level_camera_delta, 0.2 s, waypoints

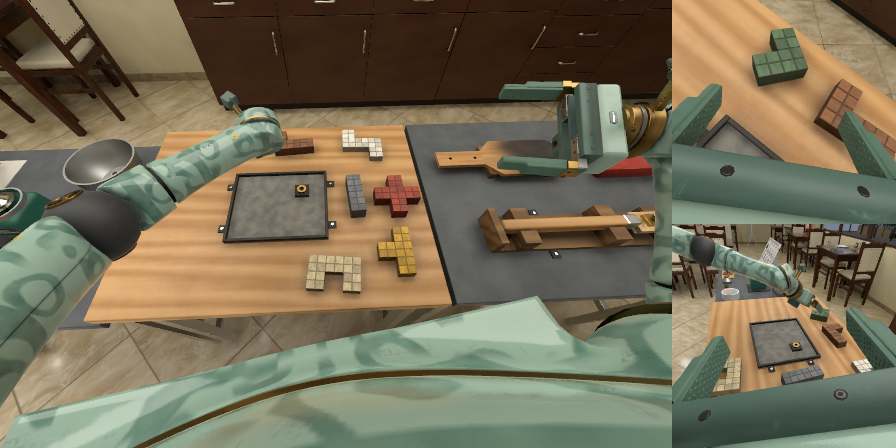R 252 237 305, -97 12 22, 19 -27 95, 110. L -228 456 527, -40 65 65, 85 1 52, 110. Base. Camera 575, 0 86 51, 100 0 0

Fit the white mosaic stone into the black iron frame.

R500500500 L500500500500500500500 B500500497
